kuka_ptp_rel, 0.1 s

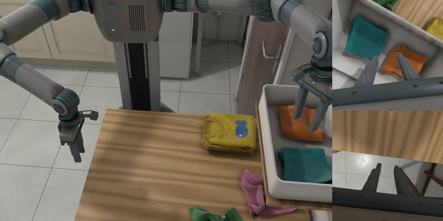R joints 99 30 -113 97 90 -68 -20, 654 -152 137, 10 0 -99, 99 -7 10, 36. L joints 119 43 -120 38 110 -95 -66, 726 589 422, 10 2 -99, -85 -52 -10, 54. Torso joints 725. Base. Camera 1388 198 1184, -68 -2 -74, -2 100 -1

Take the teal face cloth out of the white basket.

L: PTP_REL {A1 -0.47, A2 -0.16, A3 0.56, A4 -0.16, A5 -0.52, A6 0.66, A7 -3.62}
L: GRIP(52.3)
